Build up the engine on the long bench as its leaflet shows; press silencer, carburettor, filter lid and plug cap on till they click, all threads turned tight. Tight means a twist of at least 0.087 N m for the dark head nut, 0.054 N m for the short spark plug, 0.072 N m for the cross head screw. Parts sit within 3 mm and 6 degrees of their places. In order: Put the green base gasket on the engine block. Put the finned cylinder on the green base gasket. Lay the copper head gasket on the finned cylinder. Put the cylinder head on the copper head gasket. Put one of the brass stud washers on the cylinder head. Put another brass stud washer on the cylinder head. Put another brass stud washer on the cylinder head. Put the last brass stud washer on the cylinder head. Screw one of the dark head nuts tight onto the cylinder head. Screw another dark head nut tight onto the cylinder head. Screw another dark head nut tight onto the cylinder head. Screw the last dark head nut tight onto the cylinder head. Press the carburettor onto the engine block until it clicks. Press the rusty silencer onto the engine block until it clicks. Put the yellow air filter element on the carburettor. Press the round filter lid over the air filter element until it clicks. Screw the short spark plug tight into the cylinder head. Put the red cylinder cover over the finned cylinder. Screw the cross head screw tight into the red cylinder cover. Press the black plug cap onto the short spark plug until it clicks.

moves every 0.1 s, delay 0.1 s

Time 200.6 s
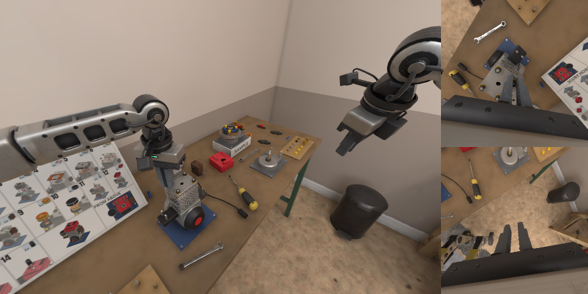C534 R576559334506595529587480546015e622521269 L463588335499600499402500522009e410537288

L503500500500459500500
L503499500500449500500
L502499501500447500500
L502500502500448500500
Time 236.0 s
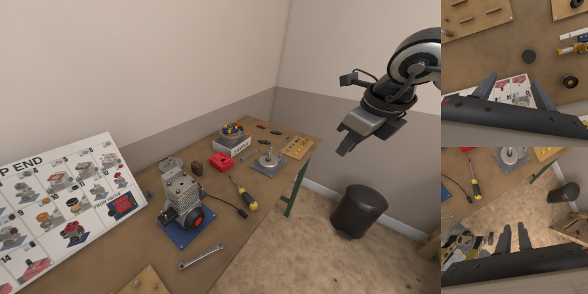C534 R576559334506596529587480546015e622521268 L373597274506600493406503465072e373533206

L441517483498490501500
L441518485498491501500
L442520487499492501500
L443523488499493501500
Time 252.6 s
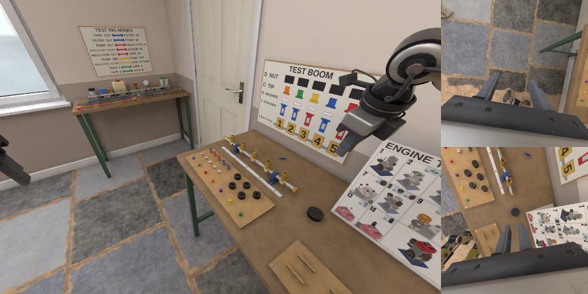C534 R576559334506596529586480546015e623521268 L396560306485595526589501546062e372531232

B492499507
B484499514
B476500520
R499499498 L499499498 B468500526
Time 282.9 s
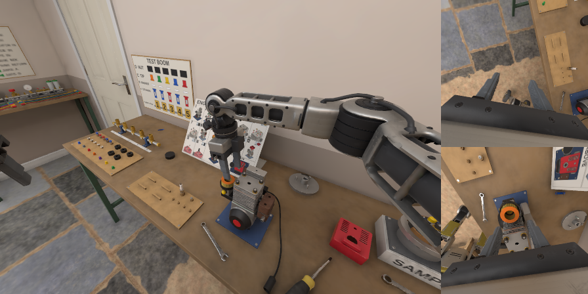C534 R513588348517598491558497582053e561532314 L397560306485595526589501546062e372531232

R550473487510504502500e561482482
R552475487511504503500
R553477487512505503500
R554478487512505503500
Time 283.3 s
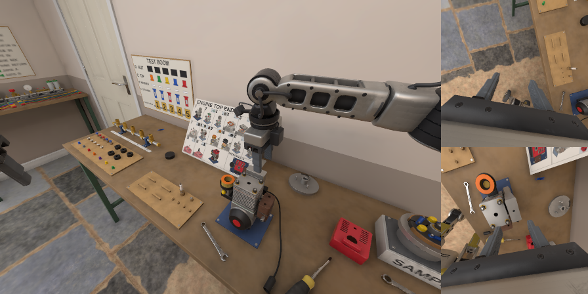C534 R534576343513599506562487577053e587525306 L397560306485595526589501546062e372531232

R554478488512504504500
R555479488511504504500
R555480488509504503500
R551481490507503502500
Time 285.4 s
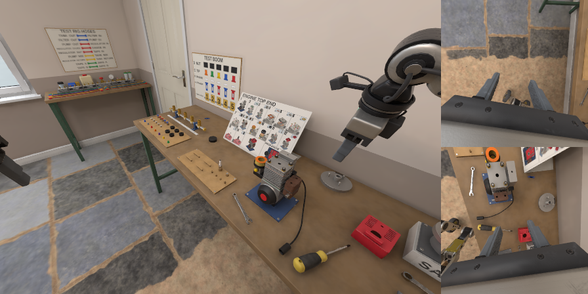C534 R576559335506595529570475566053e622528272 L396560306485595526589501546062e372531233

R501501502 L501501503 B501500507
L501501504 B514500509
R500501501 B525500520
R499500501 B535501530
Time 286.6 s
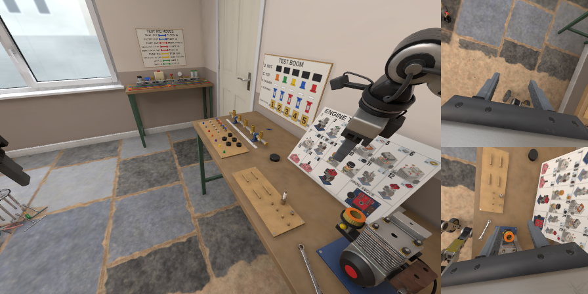C534 R576560335506596529571475567053e622528271 L396560306485595526589502546062e371531232

B558502551
B551502545
B543502538
L500500499 B533501530
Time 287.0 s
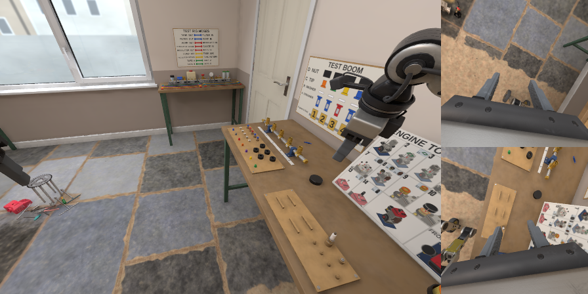C534 R576560335506596529571475567053e622528271 L396560306485595526589502546062e372531232

R501499498 B523500521
B512500511
L501499499 B504500502
B500500494
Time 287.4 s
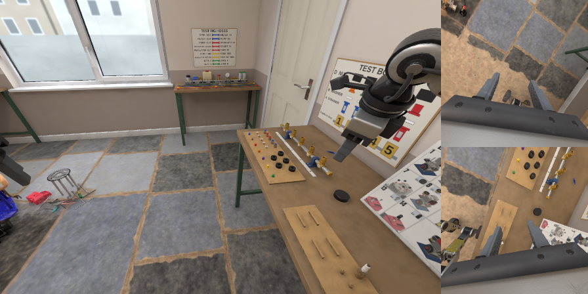C534 R576560334506596529571475566053e622528271 L396560306485596526589502546062e372531232

B501500487
L501500501 B503500481
B504500474
R501500500 B504500468
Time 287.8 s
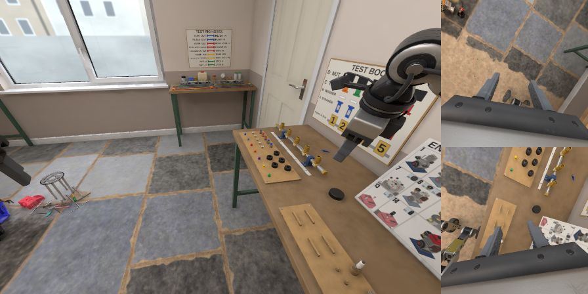C534 R576559334506596529571475566053e622528271 L397560306485595526589501546062e372531232

B505500462
R501500499 L501500501 B505500456
B506500450
R500500500500501500500 B507500445
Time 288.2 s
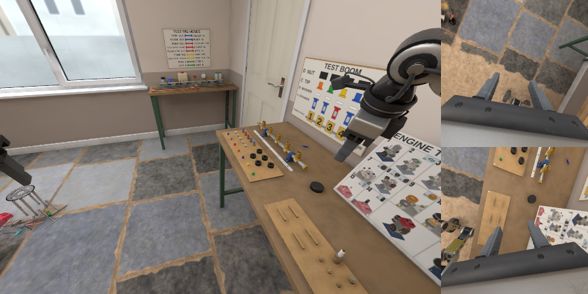C534 R576559334506596529571475566053e623528271 L397560306485595526589501546062e372531233

R500500500 B507499440
B507499435
B508499431
R501500499 B509500428
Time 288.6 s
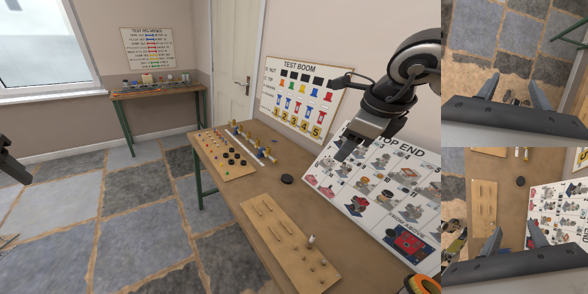C534 R576559334507595529571475566053e623528271 L397560307485596526589502546062e372531233

B509500425
B509499421
B509499419
B509499417
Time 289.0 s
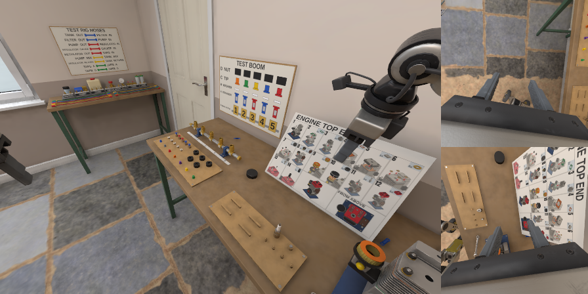C534 R576559334507595529571475566053e623528270 L397560307485596526589501546062e372531233

R500500500 B510499416
L500500500 B510499416
B510500416
B510500416
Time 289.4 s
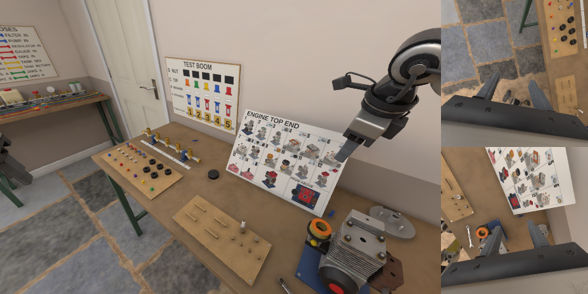C534 R576559334506595529571475566053e623528270 L397560307485596526589502546062e372531233

B510499416
B509499418
B509499420
B509499422
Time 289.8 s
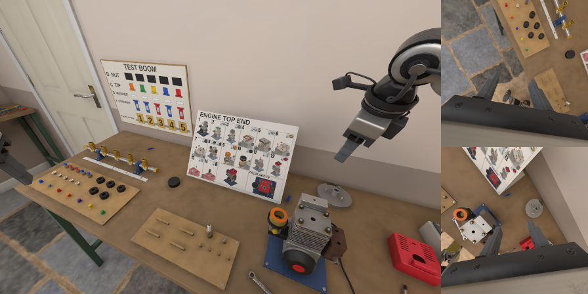C534 R576559334506596529571475566053e623528270 L397560307485596525589502546062e372531233

B509499425
B508500429
B508500432
B507500436
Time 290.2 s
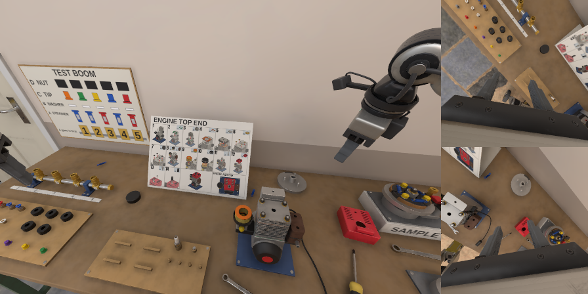C534 R576560334506596529571475566053e623528270 L397560307485596525589502546062e372531233

B507500441
B506500447
R499500500 B506499452
L499500499 B505499458
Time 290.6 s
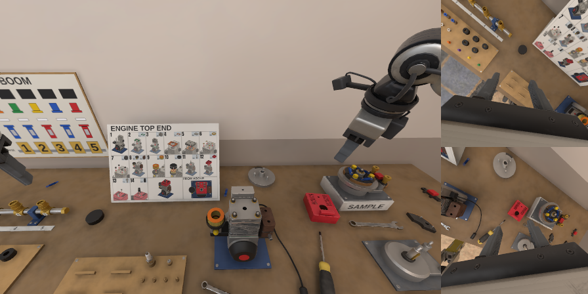C534 R576559334506595529571475566053e623528270 L397560307485596525589502546062e372531233

B504500464
B503500470
R499500500 B503500476
B502500482
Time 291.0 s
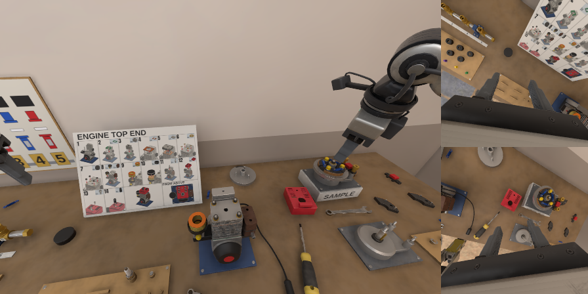C534 R576559334506595529571475566053e623528271 L397560306485595526589502546062e372531233

R499500501 L499500499 B502500489
L499500499
hold
hold
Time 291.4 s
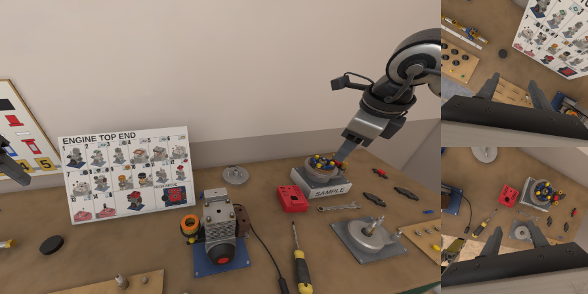C534 R576560334506596529571475566053e622528271 L396560306485595526589502546062e372531232

R501500500500499500500
hold
hold
hold
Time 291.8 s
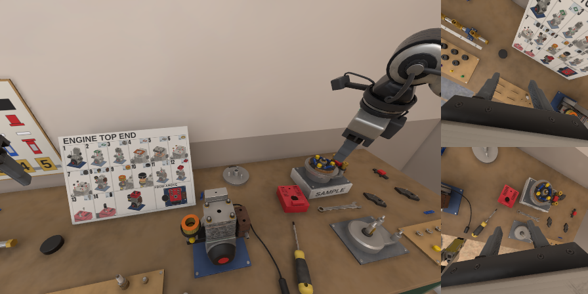C534 R576560334506596529570475566053e622528271 L397560306485595526589502546062e372531232

L495507502
L490516505500499500500
L483531507499494497500
L478544509497488494500
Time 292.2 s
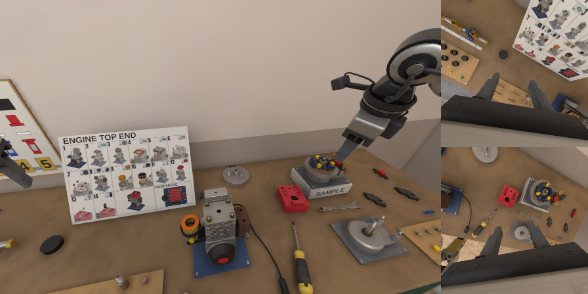C534 R576560334506596529571475566053e622528271 L394564307485595526588502547062e371532232

L476552509496482492500
L476554509495478492500
L477556509494476492500
L479556508494475492510
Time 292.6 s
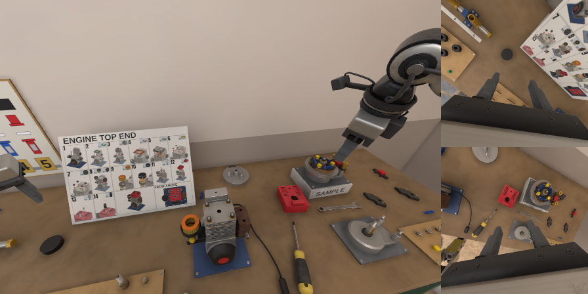C534 R576560334506596529571475566053e622528271 L384585311490598516574496567062e372536233

L480556508494475492500
L481556507494477494500
L484554506495482496500e507513523
L487548505496487497500e508513522
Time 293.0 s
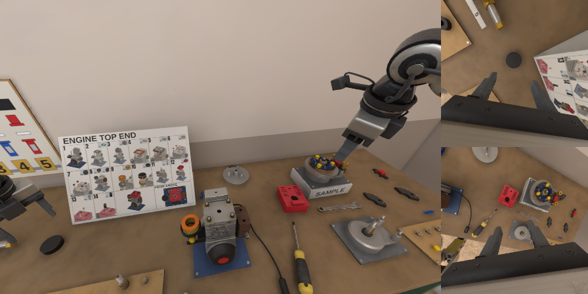C534 R576560334506596529571475566053e622528271 L375609314497600504545497589072e374542241

L492533505498493498500
L497522502
L499510501
L500503500
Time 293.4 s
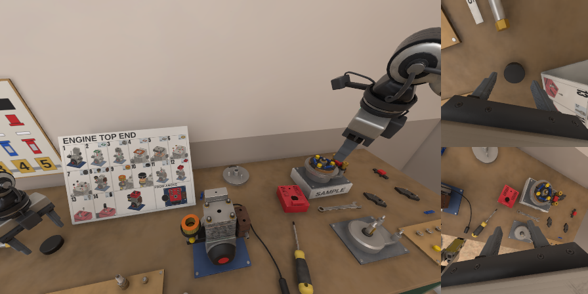C534 R576559334506596529570475566053e622528271 L372625316501600500533500594072e377547248

hold
hold
L500503500
L500508500500499501500
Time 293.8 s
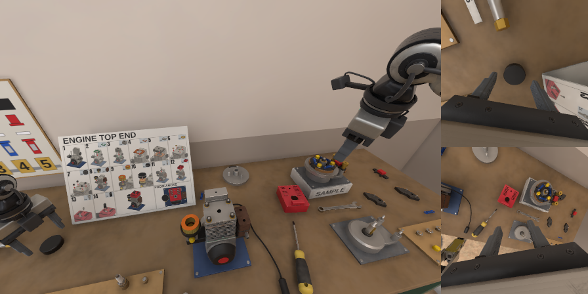C534 R576559334506596529571475566053e622528271 L371626316500600500534500594072e377547248

L500514500
L500517500
L499514500
L500508500
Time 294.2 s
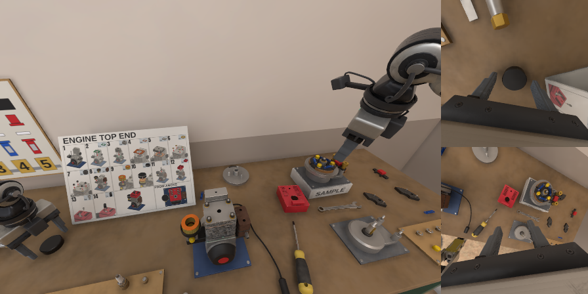C534 R576559334506596529571475566053e622528271 L371632316499600500533500594072e377549249

hold
hold
L499500500500500500469
hold
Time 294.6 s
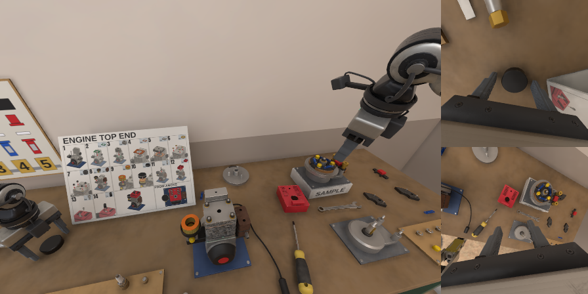C534 R576559334506596529571475566053e622528271 L371633316499600500533500594072e378550250

hold
hold
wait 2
L501495500
L502489500
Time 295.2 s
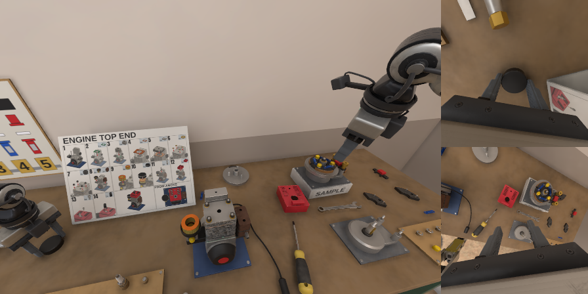C534 R576559334506596529571475566053e622528271 L371633316499600500533500594050e378550250

L509482500
L519477499
L532473499500498500500
L543472498500495500500
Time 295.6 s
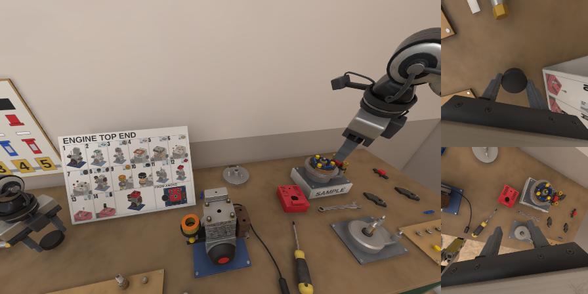C534 R576559334506596529571475566053e622528271 L377625316499600500532500595050e376547248

L549473498500493500500
L551475497499493499500
L552477498499492499500
L552478498500491499500
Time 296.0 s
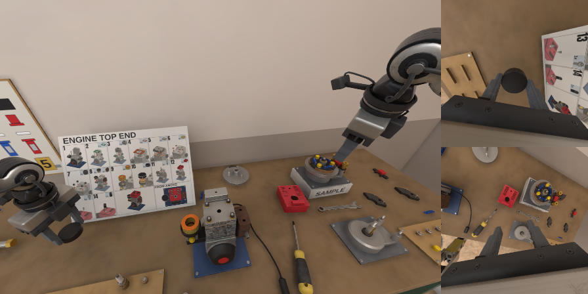C534 R576559334506596529571475566053e622528271 L398613315499600500523500597050e376544247

L553479498500491500500
L553480497500490500500e509496521
L553481498500490499500e512495525
L553482497499490499500e515495528
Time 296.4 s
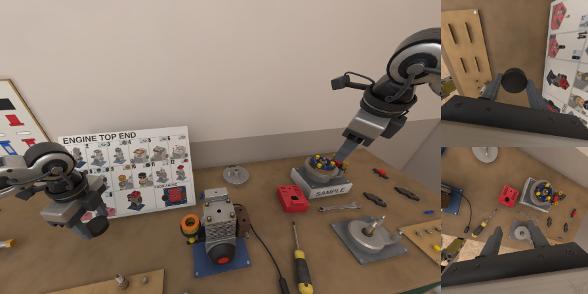C534 R576559334506596529571475566053e622528271 L421604314499600501509500600050e379543254

L554482497499490500500e518498530
L554483498500490500500e522498532
L554484498500491500500
L554485498500492500500
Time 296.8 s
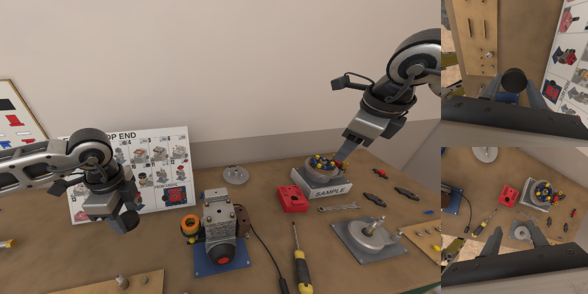C534 R576560334506596529571475566053e622528271 L445597313499600500494500600050e386542267

L555486497500492499500
L554488497500493499500
L550491498500495500500
L545495498500497500500
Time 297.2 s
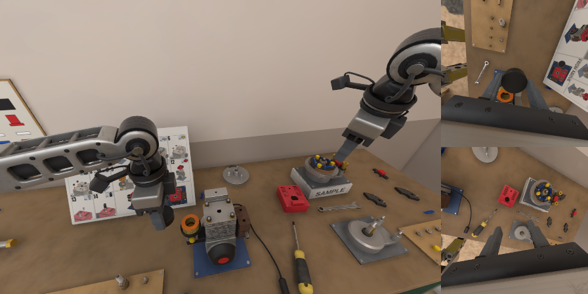C534 R576559334506596529571475566053e622528271 L468591312499600500483500599050e401541281

L532501499
L517505499
L506504499
L502501500
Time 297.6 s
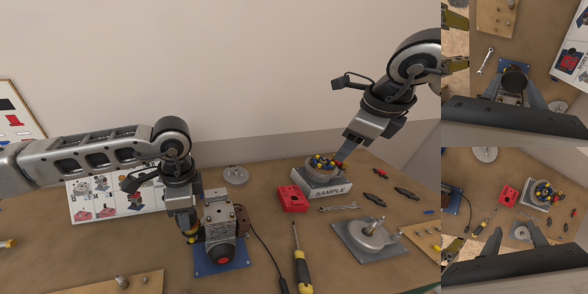C534 R576559334506596529570475566053e622528271 L480591311499600500481500598050e412541288

hold
hold
L501503501500500499500
L503507502
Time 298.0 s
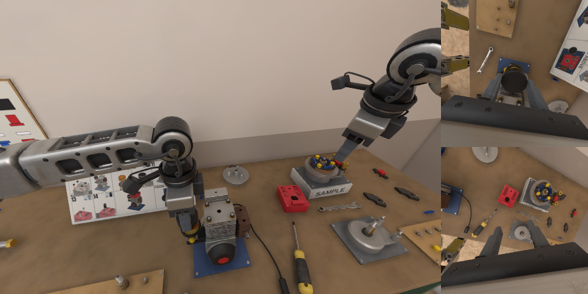C534 R576559334506596529571475566053e622528271 L480591311499600500482500598050e412541289

L503508501
L502508501
L500509500
L499510500
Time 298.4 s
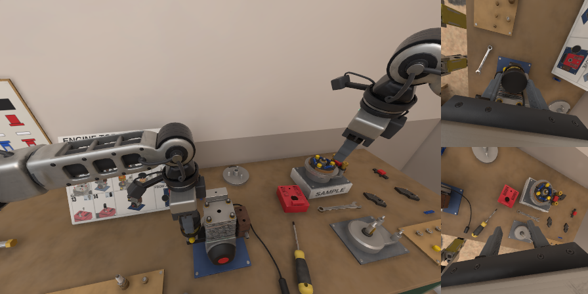C534 R576559334506596529571475566053e622528271 L481595312500600500481500598050e413543289

L500509500
L500506500
hold
hold
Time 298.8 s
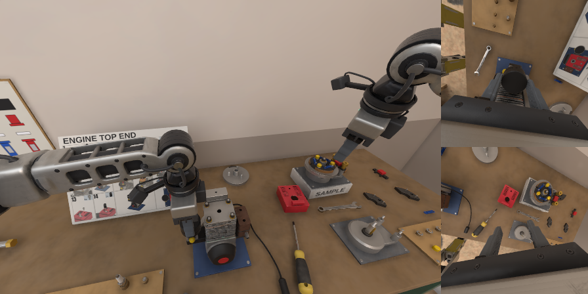C534 R576559334506596529571475566053e622528271 L481598312500600500481500598050e413545289

L500504500
L500506500
L500508500
L500510500
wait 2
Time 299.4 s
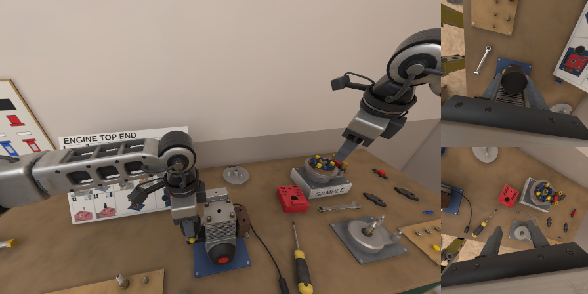C534 R576559334506595529571475566053e622528271 L481598312500600500482500598050e413545289

L500505500
L500501500
L500500500
L500500500500500499512
hold
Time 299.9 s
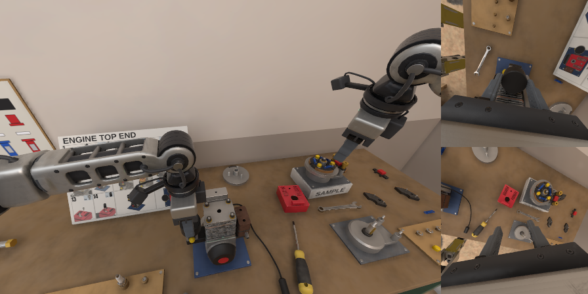C534 R576559334506596529571475566053e622528271 L481598312500600500482500598050e413545288

hold
hold
hold
hold
L500495500
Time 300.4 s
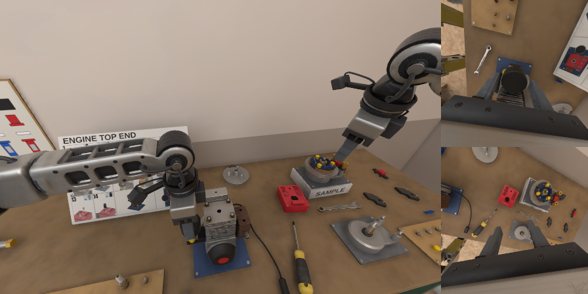C534 R576559334506596529571475566053e622528271 L481598312501600500482500598062e413545288

L499489500
L494486497500498501500
L486487493500492501500
L474494487500476500500
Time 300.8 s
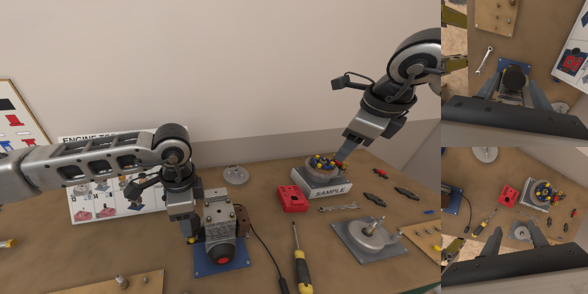C534 R576559334506596529571475566053e622528271 L479594311500600500479500598062e412543288

L463503482500460500500
L462509481499451500500
L465512483499447500500
L469513485499446500500e473505474
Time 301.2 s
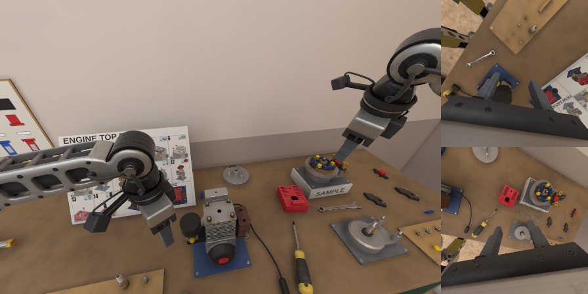C534 R576559334506596529571475566053e623528271 L465595304501600500427500568062e399544280

L470514485500447500470e475503473
L470515484500447501500
L469517484499448501500
L468521484499451500500
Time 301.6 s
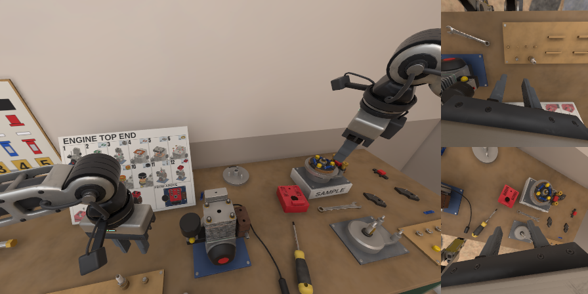C534 R576560334506596529571475566053e622528271 L451602297500600500400500495032e387546267

L469524485500456500500
L477522489500472500500
L487517493500489500500
L495509497
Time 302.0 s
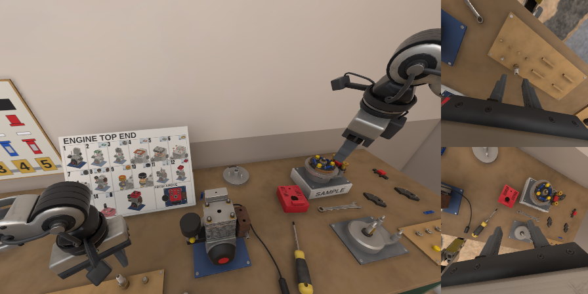C534 R576560334506596529571475566053e623528271 L440611291500600500416500445032e379549254

L499503500
hold
hold
L500504500500497501500
L500510500500493501500
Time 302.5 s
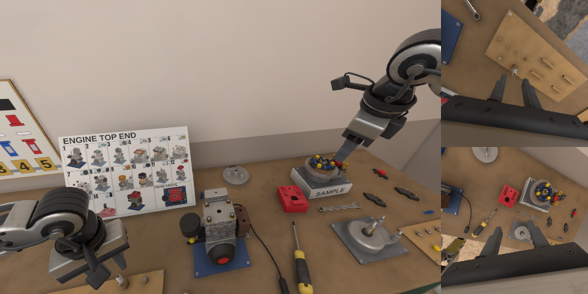C534 R576560334506596529571475566053e622528271 L439612291500600500417500445032e379550252

L500519499500491500500
L500525500500491500500
L501528500500494500500
L501526500
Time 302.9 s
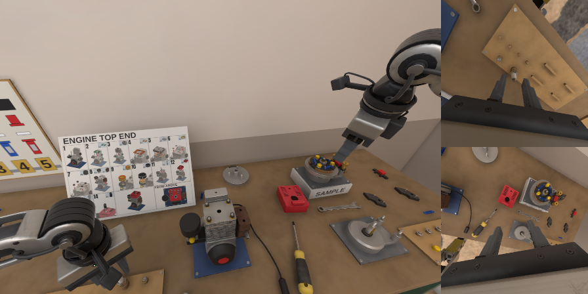C534 R576560334506596529570475566053e622528271 L439620291500600500424500435032e380553252

L500518500e502504502
L500509500
L500503500
L500501500
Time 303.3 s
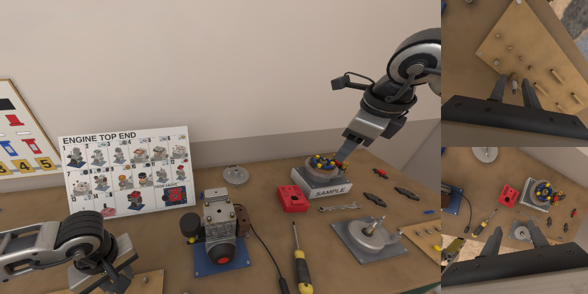C534 R576559334506596529571475566053e622528271 L439628291499600500425500434032e381556253

hold
hold
L500500500500500500474
hold
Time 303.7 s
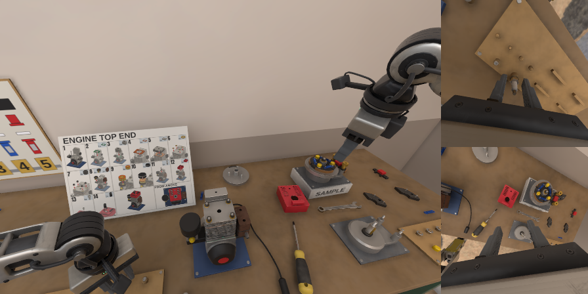C534 R576559334506596529571475566053e622528271 L439628291500600500425500434030e381556253

hold
hold
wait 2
L500494500
L500487500
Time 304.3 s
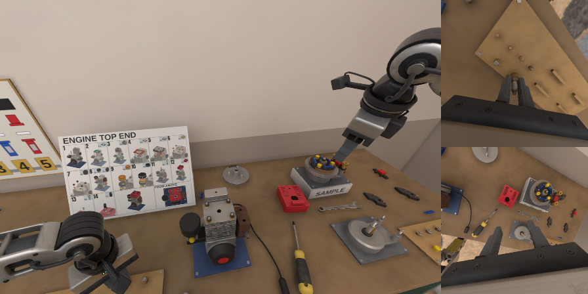C534 R576559334506596529570475566053e622528271 L439628291499600500425500434015e381556253

L502473501500499500500
L505461502500498500500
L513452505500493500500
L522450509499488500500
